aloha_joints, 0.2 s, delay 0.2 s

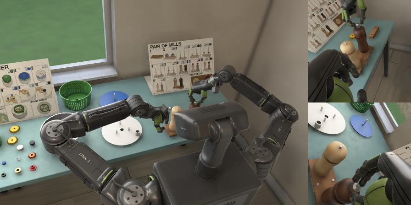R joints 81 61 -66 99 93 -70 -8, 512 -255 187, -1 -1 -100, 71 70 -1, 18, tips 15 31 124, 24 63 125, 6 63 125, -10 41 64, -22 40 56. L joints 103 38 -91 120 93 -49 48, 371 -26 217, -28 -28 -92, -72 70 0, 13, tips 18 -27 107, 17 -67 108, 6 -44 74, -10 -40 66, -22 -39 59. Torso joints 368. Base. Camera -336 341 1079, 68 -29 -67, -34 -94 6
[1.796, 0.663, -1.591, 2.091, 1.628, -0.856, 0.846, 0.13, 0.018, -0.027, 0.107, 0.017, -0.067, 0.108, 0.006, -0.044, 0.074, -0.010, -0.040, 0.066, -0.022, -0.039, 0.059, 1.406, 1.065, -1.160, 1.724, 1.619, -1.214, -0.147, 0.18, 0.015, 0.031, 0.124, 0.024, 0.063, 0.125, 0.006, 0.063, 0.125, -0.010, 0.041, 0.064, -0.022, 0.040, 0.056, 0.368, 0.000, 0.000, 0.000]

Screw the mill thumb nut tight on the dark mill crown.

[1.796, 0.664, -1.591, 2.092, 1.628, -0.856, 0.846, 0.13, 0.017, -0.027, 0.106, 0.017, -0.067, 0.108, 0.006, -0.044, 0.074, -0.010, -0.040, 0.066, -0.021, -0.039, 0.059, 1.412, 0.834, -1.093, 1.276, 1.956, -1.636, -1.130, 0.10, 0.015, 0.034, 0.124, 0.024, 0.059, 0.125, 0.006, 0.058, 0.125, -0.010, 0.041, 0.065, -0.021, 0.039, 0.059, 0.368, 0.000, 0.000, 0.000]
